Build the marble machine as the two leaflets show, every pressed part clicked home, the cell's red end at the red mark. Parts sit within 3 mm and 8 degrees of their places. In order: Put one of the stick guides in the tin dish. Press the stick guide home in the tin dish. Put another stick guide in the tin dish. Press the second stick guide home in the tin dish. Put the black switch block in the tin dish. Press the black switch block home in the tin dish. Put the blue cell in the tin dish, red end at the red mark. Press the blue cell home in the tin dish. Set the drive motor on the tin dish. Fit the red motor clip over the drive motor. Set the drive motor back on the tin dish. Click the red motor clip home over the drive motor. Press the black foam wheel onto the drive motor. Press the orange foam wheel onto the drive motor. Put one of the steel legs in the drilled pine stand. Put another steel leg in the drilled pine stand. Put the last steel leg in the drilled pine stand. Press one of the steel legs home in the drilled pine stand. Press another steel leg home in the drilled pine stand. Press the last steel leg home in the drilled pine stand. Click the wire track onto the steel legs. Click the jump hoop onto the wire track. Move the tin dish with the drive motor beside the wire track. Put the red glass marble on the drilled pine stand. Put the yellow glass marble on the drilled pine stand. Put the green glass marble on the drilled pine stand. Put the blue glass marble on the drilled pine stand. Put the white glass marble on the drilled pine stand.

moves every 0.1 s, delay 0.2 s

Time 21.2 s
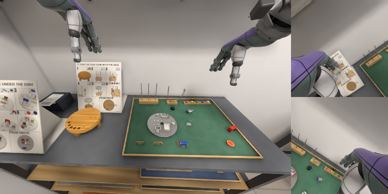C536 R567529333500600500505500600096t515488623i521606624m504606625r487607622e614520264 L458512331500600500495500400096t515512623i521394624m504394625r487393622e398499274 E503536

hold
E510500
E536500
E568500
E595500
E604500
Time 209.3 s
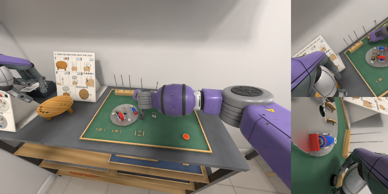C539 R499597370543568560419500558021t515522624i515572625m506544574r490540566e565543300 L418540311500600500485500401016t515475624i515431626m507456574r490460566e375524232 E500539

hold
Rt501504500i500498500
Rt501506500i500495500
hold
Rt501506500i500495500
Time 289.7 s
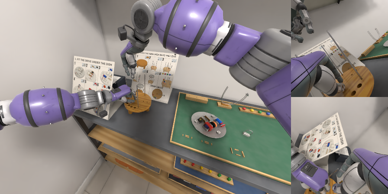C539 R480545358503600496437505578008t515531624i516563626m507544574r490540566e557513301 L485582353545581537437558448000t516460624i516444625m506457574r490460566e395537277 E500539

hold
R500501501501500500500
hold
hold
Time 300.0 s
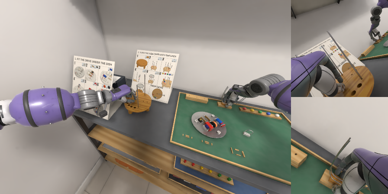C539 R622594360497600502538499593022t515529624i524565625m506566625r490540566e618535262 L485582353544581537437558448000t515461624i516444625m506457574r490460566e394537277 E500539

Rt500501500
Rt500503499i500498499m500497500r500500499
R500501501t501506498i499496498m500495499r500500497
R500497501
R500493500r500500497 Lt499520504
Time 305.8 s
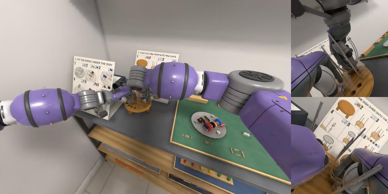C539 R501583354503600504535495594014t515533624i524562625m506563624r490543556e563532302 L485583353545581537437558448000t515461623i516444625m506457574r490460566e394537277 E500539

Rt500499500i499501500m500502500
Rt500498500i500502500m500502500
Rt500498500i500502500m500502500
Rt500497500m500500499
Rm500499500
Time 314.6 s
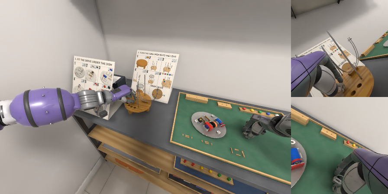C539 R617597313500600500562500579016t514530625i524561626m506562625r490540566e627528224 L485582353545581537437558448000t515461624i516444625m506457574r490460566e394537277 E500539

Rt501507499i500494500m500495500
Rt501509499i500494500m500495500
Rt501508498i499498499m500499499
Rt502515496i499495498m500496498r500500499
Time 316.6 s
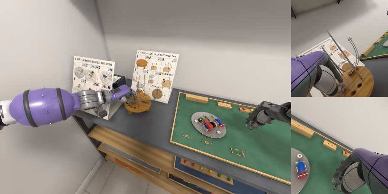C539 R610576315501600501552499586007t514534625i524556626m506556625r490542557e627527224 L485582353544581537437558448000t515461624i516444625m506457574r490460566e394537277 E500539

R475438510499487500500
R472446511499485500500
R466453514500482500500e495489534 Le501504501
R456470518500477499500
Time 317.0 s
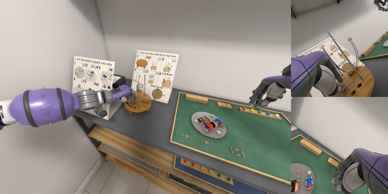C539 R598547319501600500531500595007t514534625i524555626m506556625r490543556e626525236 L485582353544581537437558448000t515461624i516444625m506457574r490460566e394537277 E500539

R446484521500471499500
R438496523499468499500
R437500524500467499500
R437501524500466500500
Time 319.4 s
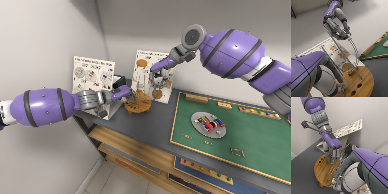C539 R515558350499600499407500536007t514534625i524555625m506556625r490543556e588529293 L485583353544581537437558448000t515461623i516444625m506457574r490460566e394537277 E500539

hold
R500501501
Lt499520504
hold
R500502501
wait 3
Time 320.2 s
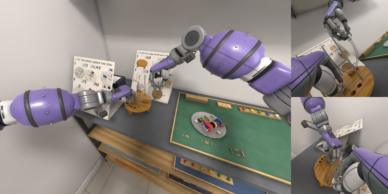C539 R515558350499600499407500536007t514534625i524555625m506556625r490543556e588530293 L485583353545581537437558448000t515461624i516444625m506457574r490460566e394537277 E500539

R500502501t504528489i496485494m500487493
R500504501t504531487i496484493m500486492
R500506501e502499499
R500506501m497486493
R500507501t505531487m496487494
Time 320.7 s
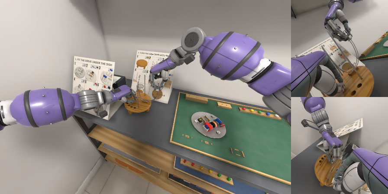C539 R515559350499600499407500536006t514534625i523554625m509555625r490543556e588529293 L485582353545581537437558448000t515461624i516444625m506457574r490460566e394537277 E500539

R500509501
R500509501
R500510501
hold
hold
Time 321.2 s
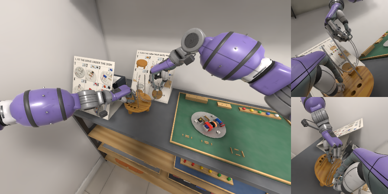C539 R515559350499600499407499536006t514534625i523554625m506555625r490543556e588530293 L485582354544581538437558448000t515461624i516444625m506457574r490460566e394537277 E500539

hold
R500505501
R500501501t504524491i498488495m499490495
Rt501508498i500496499m500496499
Rt500499500i500501500m500501500
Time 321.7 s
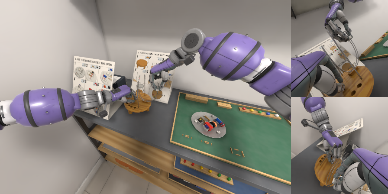C539 R515559350499600499407500536006t514534625i523554625m506555625r490543556e588529293 L485582354545581537437558448000t515461624i516444625m506457574r490460566e394537277 E500539

Rt500499500i500501500
Rt500499500i499502500m500502500
Rt500498500i500502500m500502500
Rt501495499i500506499m500506499r500499502
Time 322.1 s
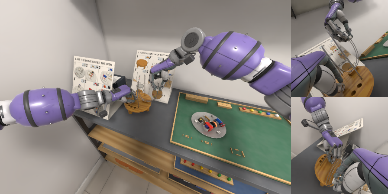C539 R515559350499600499407500536011t513532625i523557626m506557625r490543556e588529293 L485582353545581537437558448000t515461624i516444625m506457574r490460566e394537277 E500539

R500500501t501494499i501509500m500508500r500499505
Rt501497499i501507500r500497506
Rr500498506
Rt501501500r500499505
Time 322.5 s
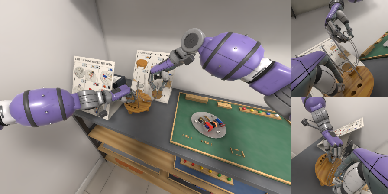C539 R515559349499600499407500536024t514526624i523565626m506565625r490541560e588529293 L485582353545581537437558448000t515461624i516444625m506457574r490460566e394537277 E500539

hold
Rr500500502
hold
Rr500500501
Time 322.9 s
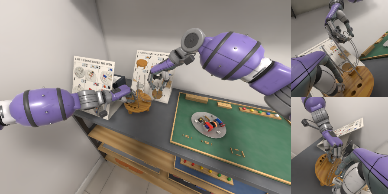C539 R515559350499600499407500536024t515527624i524565625m506566625r490540565e588529293 L485582353545581537437558448000t515461624i516444625m506457574r490460566e394537277 E500539

R500500501 Lt498520503
R500494501 L499506500
R500486501 L498501500
R500476501 L497494499
R501468500t500498500i500503500m500503500 L494488497
R507462496500503500500t500492500i500509500m500508500 L488488492t500510501
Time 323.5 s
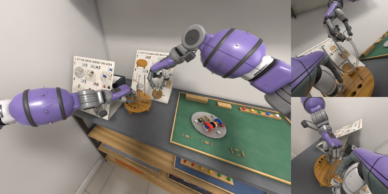C539 R515553350499600499407500536023t515527624i524565625m506566625r490540566e587527293 L484580353544582537437558448004t514470626i516444625m506457574r490460566e394535276 E500539

R516461492500507500500t500491500i500510500m500509500e511479492 L483489486t501498500
R531474486500512500500e528484481 L478491481t502486498
R544490480500517500500m500503500e540497471 L476490479t501484498
R557498475500522499500e549502460 L480488481498499499500
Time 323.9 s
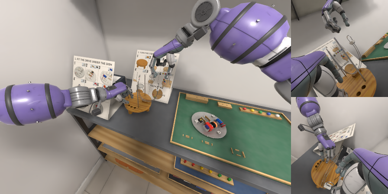C539 R522538346499600499411500545041t515519624i524575626m506575625r490540566e593519289 L477575347544582537437557447009t514474626i516444625m506457574r490460566e389529270 E500539

R564500471500526499500t500499500e550502451 L487484485495498497500
R565504470499526500500e545505447 L500475489487495494500e497486494
R561510472499524500500e536506446 L511461493480491490500e503468498
R550528478499520499500 L520445490471489486500e518426503
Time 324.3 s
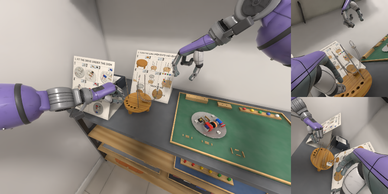C539 R549538334499600500433499574043t515518624i524576626m506576625r490540566e613520269 L471570342546582534442557442000t515463625i516444625m506457574r490460566e384522262 E500539

R537540483500515499500 L520444492472488487500e528413500
R523537490500509499500 L511461498480488490500e520445497
R511524495500505500500 L506479499488492494500e505485497
R504517497499503500500 L503492498492497496500e498505500
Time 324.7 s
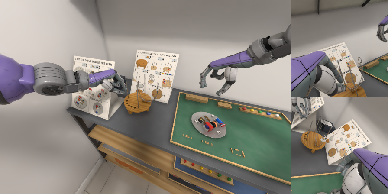C539 R566552327500600500453500588043t515518624i524576626m506576625r490540566e622525250 L478549338557581513463539416000t515463625i516444625m506457574r490460566e391496262 E500539

R505515498 L504492498493498497500e498504500
R507516498500502500500 L505491498493497497500e499502500
R507515497500503500500 L505491498494497497500e499501500
R505516497 L505492498494497497500e499501500
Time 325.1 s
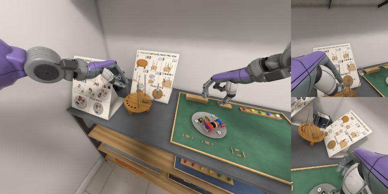C539 R568558325500600500456500590043t515518624i524576626m506576625r490540566e624527246 L480545337561579507469532410000t515463625i516444625m506457574r490460566e391497262 E500539

R505516498500502500500 L504492498494497497500
R508524496500504500500 L507492498490495495500e500502502
R515542493500506500500 L513494496481491490500e502505507
R520552491500507499500 L517496494474488487500e503507510
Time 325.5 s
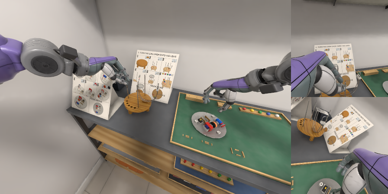C539 R571566324500600500459500591043t515518624i524576626m506576625r490540566e625528242 L483542336564577502475524406000t515463625i516444625m506457574r490460566e391497263 E500539

R516543492501506500500 L519495492472486485500e503510511
R510526495501504500500 L518492492472485485500e502510510
R504511498500502500500 L518487492471486485500e503511511
R501502500 L519482492471486485500e504509511
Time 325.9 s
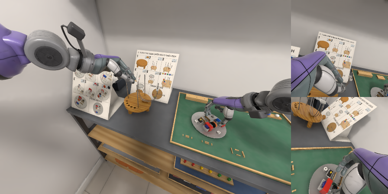C539 R577584321500600500468500595043t515518624i524576626m506576625r490540566e626530235 L490539332579560489495489401000t515463625i516444625m506457574r490460566e392501267 E500539

L519480491471486485500e507502510
L519479490471486485500
L520479490471486485500
L520480491472486486500e509495508
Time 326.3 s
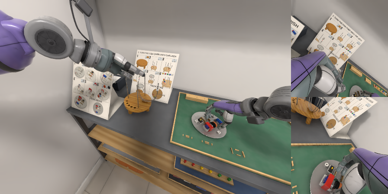C539 R578586321500600500469500595043t515518624i524576626m506576625r490540566e627530235 L499530328593535487508448415000t515463625i516444625m506457574r490460566e395502271 E500539

L519481491473487486500
L516483491476489488500
L512487493483492491500
L508492496490495495500
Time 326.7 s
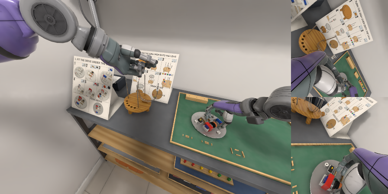C539 R578586321500600500469500595043t515518624i524576626m506576625r490540566e626530235 L508519324600509498507414449000t515463625i516444625m506457574r490460566e398499273 E500539

L503497498495498497500
L500499500
L499500500500500500500
L500500500
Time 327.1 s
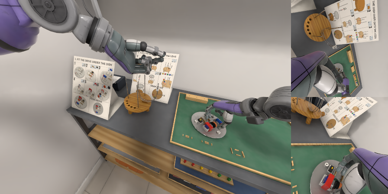C539 R578586321500600500469500595043t515518624i524576626m506576625r490540566e626530235 L510517323600504502504409458000t515463625i516444625m506457574r490460566e399498274 E500539

R500500500
hold
hold
Lt500503501i500495502m500500503
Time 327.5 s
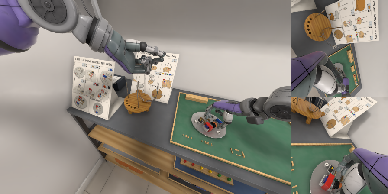C539 R578586321500600500469500595043t515518624i524576626m506576625r490540566e627530235 L510517323600504502505409458000t515463625i516444625m506457574r490460566e399498274 E500539

Lt500516502i500483503m499500515
Lt500534501i501468502m499483538
Lt501539499i505460498m499452546
Lt501531497i504475498m501441533
Lt500519496i503485497m501455512
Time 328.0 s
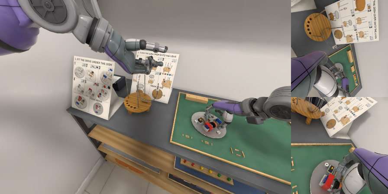C539 R578586321500600500469500595043t515518624i524576626m506576625r490540566e626530235 L510517323600504502505409458066t515498626i519407627m505428621r490460566e399498274 E500539

Lt500510497i504491498m501478500
Lt500505499
Lt500496501i503501500m500502500
R499502500 Lt500487501i501511501m500509500
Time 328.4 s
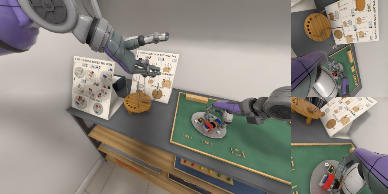C539 R578586321500600500469500595043t515518624i524576626m506576625r490540566e626530235 L510517323600504502505409458096t515512623i523395624m506394625r490460566e399498274 E500539

R497505499 Lt500489501i500513500m500513500
R495509498 Lt500489500i500511500m500512500
R493512498 Lt500495499i500504500m500505500
R494511498
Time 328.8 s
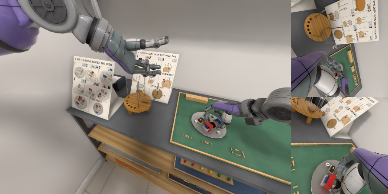C539 R577589320500600500469500595043t515518624i524576626m506576625r490540566e626530236 L510517323600504502505409458073t515497625i524410625m506409625r490460566e399498274 E500539

R495508498 Lt500498500i500505500m500506500r500499499
Lt500499500i500501500m501501500r500499500
R499501500 Lt500492500i500503500m500503500
Lt500499500i500498500m500499500
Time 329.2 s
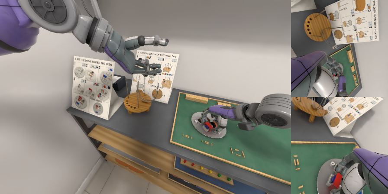C539 R575592320500600500469500595043t515518624i524576626m506576625r490540566e626531237 L510517323600504502505409458068t515496625i524413625m506412625r490460566e399498274 E500539

Rt500505500i500495500m500495500 Lt500501500i500499500
hold
Rt500505500i500495500m500495500
Rt500504500i500494500m500495500
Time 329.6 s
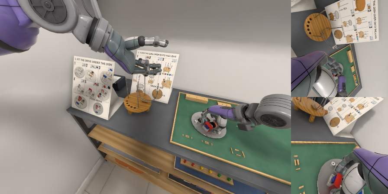C539 R575592320500600500469500595035t515522624i524572626m506571625r490540566e626531237 L510517323600504502505409458068t515495625i524411626m506411625r490459566e399498274 E500539

Rt500504500i500495500m500495500
Rt500499500i500499500m500498500
Rt501509498i499496499m500496499r500500499
Rt502520494i499491497m500492496r500500497
Rt503530490i498486495m500487494
Rr500500497
R500498500i498485496m499487495r500500497
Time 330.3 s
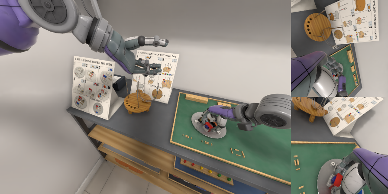C539 R575592320500600500469500595029t515525624i524568625m507568625r490540564e626531237 L510517323600504502505409458068t515495625i524411626m506411625r490459566e399498274 E500539

R500492500
R500487500r500500497
R500485500
R500487500t502527491r500501497
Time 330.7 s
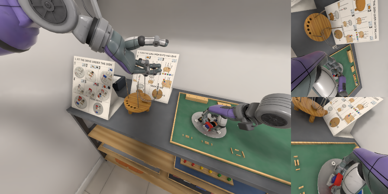C539 R575589320500600500469500595028t515525624i523569625m506568625r490540561e626530236 L510517323600504502505409458068t515495625i524411626m506411625r490459566e399498274 E500539

R500492500
hold
Rr500501498
hold
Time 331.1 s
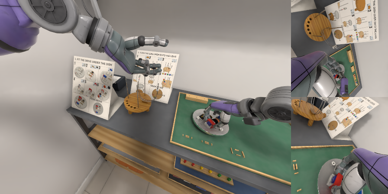C539 R575585320500600500469500595028t515525624i523568625m506568625r490541558e626530236 L510517323600504502505409458068t515495625i524411626m506411625r490459566e399498274 E500539

hold
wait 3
R498491499500501504500
R495480499499502510500
R490466498497503518500
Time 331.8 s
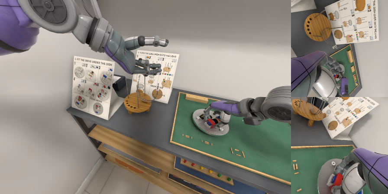C539 R574583319496600499470499595028t515525624i523568625m506568625r490542556e626530235 L510517323600504502505409458068t515495625i524411626m506411625r490459566e399498274 E500539

R486453498496504525500
R484446497496505528500
R483445497496505529500
R482445497495504530500
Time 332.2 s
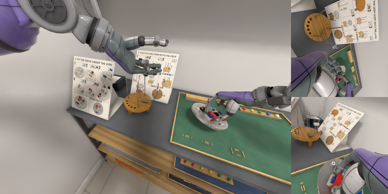C539 R567565318465593496476495597028t515525624i523568625m506568625r490542556e627527231 L510517323600504502505409458068t515495625i524411626m506411625r490459566e399498274 E500539

R482446497495504530500
R481446497496505530500
R481447496496505530500
R481446496495505531500
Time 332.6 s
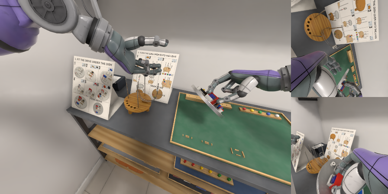C539 R557537317424564494487493599028t515525624i523568625m506568625r490542556e627526229 L510517323600504502505409458068t515495625i524411626m506411625r490459566e399498274 E500539

R481447496495505531500
R480449496496505530500
R480452496496504528500
R482460497496503523500
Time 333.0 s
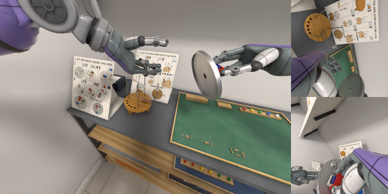C539 R547513315403524498497496600028t515525624i523568625m506568625r490542556e627525228 L510517323600504502505409458068t515495625i524411626m506411625r490459566e399498274 E500539

R484472498497502517500
R483485499499502509500
R481495499500501503500
R484500500
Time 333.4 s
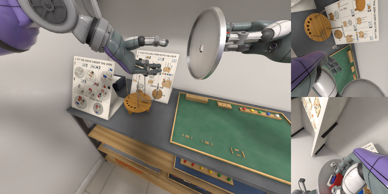C539 R541502314400504500500499600028t515525624i523568625m506568625r490542556e627525230 L510517323600504502505409458068t515495625i524411626m506411625r490459566e399498274 E500539

R488501500
R494500500
hold
hold
